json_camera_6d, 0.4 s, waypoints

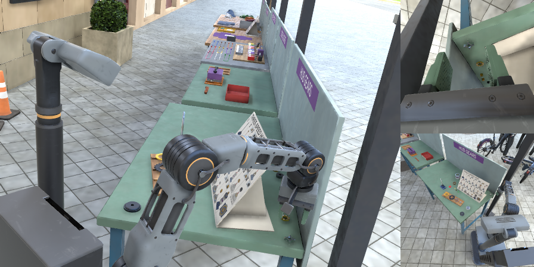R 258 224 1140, -6 85 52, -95 -21 24, 52. Base. Camera 1617, 11 -92 -37
{"arm": {"position": [0.258, 0.224, 1.140], "rotation": [-0.315, 0.474, -0.822, -0.947, -0.214, 0.240], "gripper": 0.052}, "base": [0.000, 0.000, 0.000]}

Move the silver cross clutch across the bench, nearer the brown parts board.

{"arm": {"position": [0.258, 0.245, 1.163], "rotation": [-0.730, 0.316, -0.606, -0.684, -0.345, 0.643], "gripper": 0.050}, "base": [0.000, 0.000, 0.000]}
